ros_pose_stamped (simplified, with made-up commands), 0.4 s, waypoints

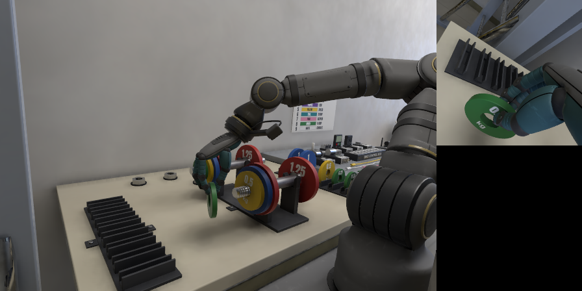R 316 163 126, 0 0 -100, 40 92 0, 5, tips 13 32 104, 20 49 105, 5 49 105. Base. Camera -88 439 301, 80 -57 -18, -57 -82 4
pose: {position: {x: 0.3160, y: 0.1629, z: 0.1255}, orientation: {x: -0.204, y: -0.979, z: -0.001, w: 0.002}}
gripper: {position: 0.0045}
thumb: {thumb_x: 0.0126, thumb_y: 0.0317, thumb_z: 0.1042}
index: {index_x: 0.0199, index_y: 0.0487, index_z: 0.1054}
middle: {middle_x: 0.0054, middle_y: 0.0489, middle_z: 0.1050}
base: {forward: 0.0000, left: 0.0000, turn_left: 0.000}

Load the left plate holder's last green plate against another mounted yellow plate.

pose: {position: {x: 0.3312, y: 0.1153, z: 0.1233}, orientation: {x: -0.004, y: -1.000, z: 0.001, w: 0.001}}
gripper: {position: 0.0000}
thumb: {thumb_x: 0.0154, thumb_y: 0.0528, thumb_z: 0.0948}
index: {index_x: 0.0179, index_y: 0.0391, index_z: 0.1017}
middle: {middle_x: 0.0046, middle_y: 0.0389, middle_z: 0.1000}
